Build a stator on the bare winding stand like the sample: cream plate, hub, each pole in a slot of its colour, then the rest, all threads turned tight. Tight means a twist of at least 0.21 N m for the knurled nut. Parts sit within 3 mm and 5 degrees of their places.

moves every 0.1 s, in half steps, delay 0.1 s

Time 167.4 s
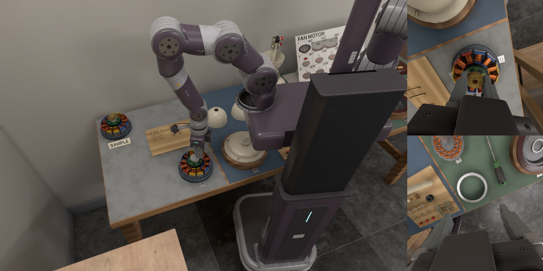C547 R672681490500600501600500508094e655560466 L496714427499600501484500401030e480589424

hold
hold
hold
hold
L484498501
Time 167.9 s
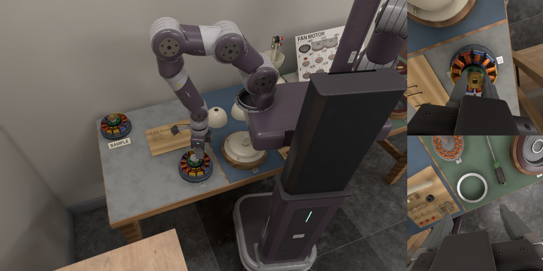C547 R672681490500600501600500508094e655560466 L496714426499600500485500401030e480589423

L468500504
L470504505
L482510503
L492510502
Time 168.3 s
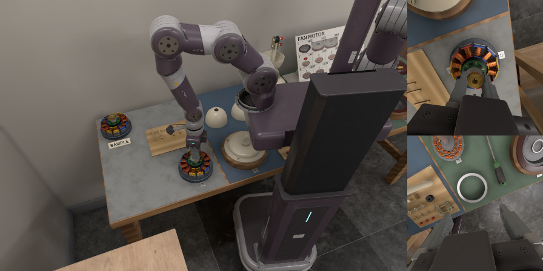C547 R672681490500600501600500508094e655560466 L491715427499600500486500401030e480589425

L498508501
L502504499
hold
hold
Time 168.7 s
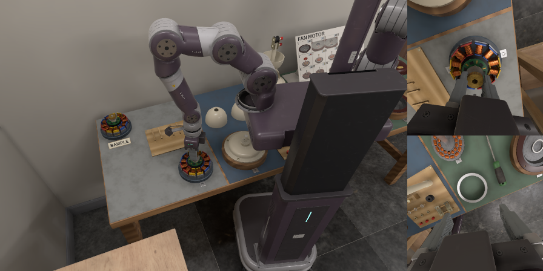C547 R672681490500600501600500508094e655560466 L490717427499600500485500401030e479591425

L502504499
L502510499
hold
L500502500500506500500
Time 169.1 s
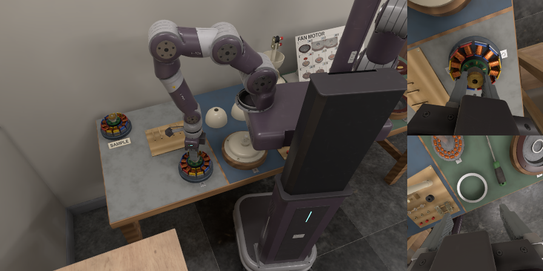C547 R672681490500600501600500508094e655560466 L490718427499600500485500401030e478592425

L500500500500534500500
L500500500500566500500
L499500498500594500500
L499500498500610500500
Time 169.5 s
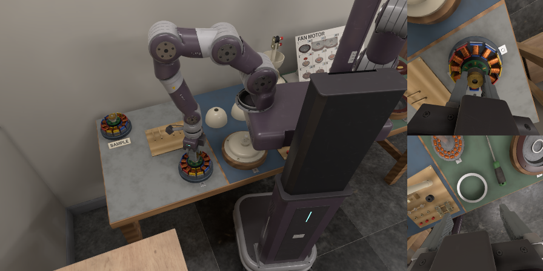C547 R672681490500600501600500508094e655560466 L490718427499600500462500407030e478593425

L499500498501616502500
L499500498501618502500
L499500498500618500500
L499500498498618501500
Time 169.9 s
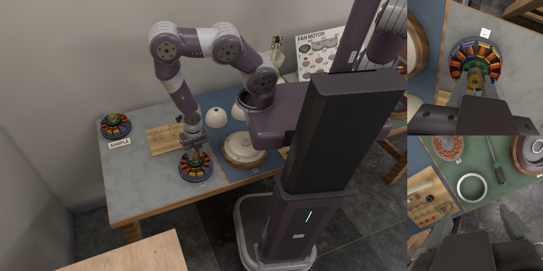C547 R672681490500600500600500508094e655560466 L490718427499600501406499465030e478593425

L499498498498618501500
L499498498500618500500
L499498498501618502500
L499498498501618502500
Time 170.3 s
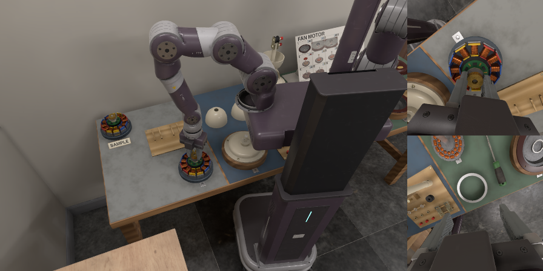C547 R672681490500600500600500508094e655560466 L490718427499600500412499548030e479593425

L499498498498620501500
L499498498499618503500
Re499500498 L499498498501618502500e493502498
L499498498500618500500
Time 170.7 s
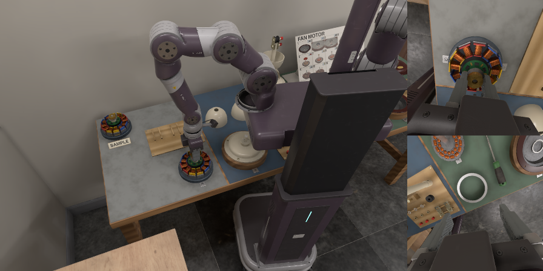C547 R672681490500600501600500508094e655560466 L490718427499600500480500598030e479593425

L499498498500620500500
L499498498500620500500
L499498498501618502500
L499498498501618502500
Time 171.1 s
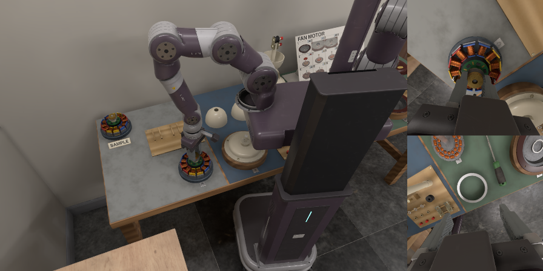C547 R672681490500600500600500508094e655560466 L490719427500600500562500579030e478593425

L500498500498618501500
L500498500498618501500
L500498500500618500500
L500498500501618502500
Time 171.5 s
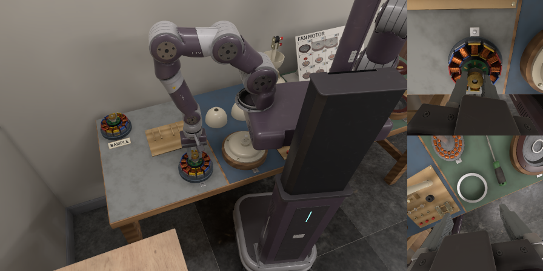C547 R672681490500600501600500508094e655560466 L490719427500600500600500505030e478593425

L499498498501620502500
L499498498500616500500
L500498500501600502500
L500498500501578502511
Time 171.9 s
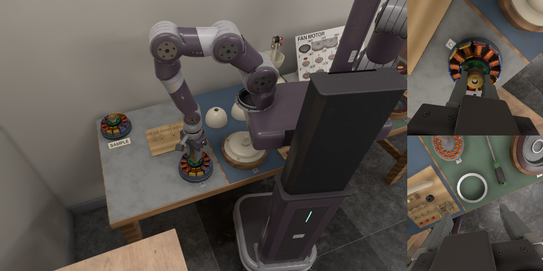C547 R672681490500600500600500508094e655560466 L490719427500600500569500427030e479593425

L500498500500546500500
L502498499500518500500
hold
L502498499500494500500
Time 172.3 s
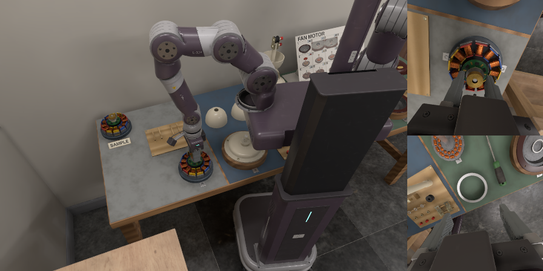C547 R672681490500600501600500508094e655560466 L490719427499600500537500407041e479593425

L502498499500466500500
L500498500500432500500
Re499500498 L501500502500404500500e493502498
L501500502500390500500
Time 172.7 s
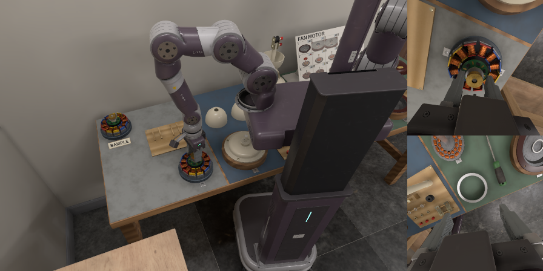C547 R672681490500600501600500508094e655560466 L490718427499600500559500419041e479592425

L503500501500382500500
L502498499500380500500
L502498499500382500500
L500498500500382500500
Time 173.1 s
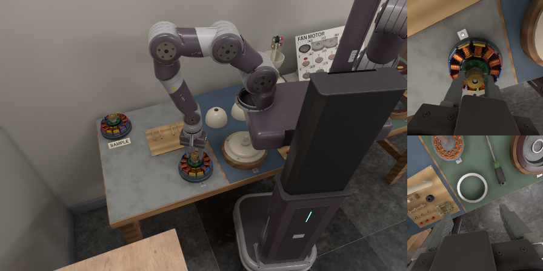C547 R672681490500600501600500508094e655560466 L490719427499600500599501489041e478593425

L500498500500380500500
L500498500500380500500
L503498501500380500500
L503498501500382500500
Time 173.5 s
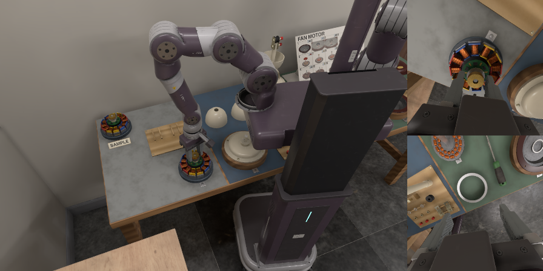C547 R672681490500600501600500508094e655560466 L490718427499600500572501569041e479593425

L502500499502382499500
L500500500502380499500
L500498500500380500500
L501498502500382500500
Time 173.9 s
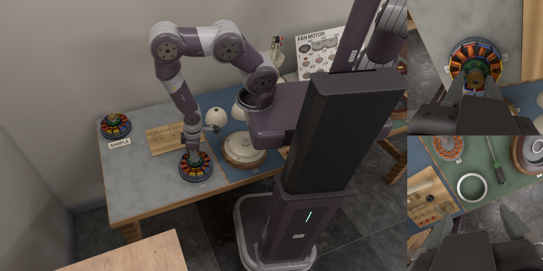C547 R672681490500600501600500508094e655560466 L490719427499600500494500600041e479593425

L503498501500382500500
L502498499500380500500
L500498500500380500500
L500500500500382500500
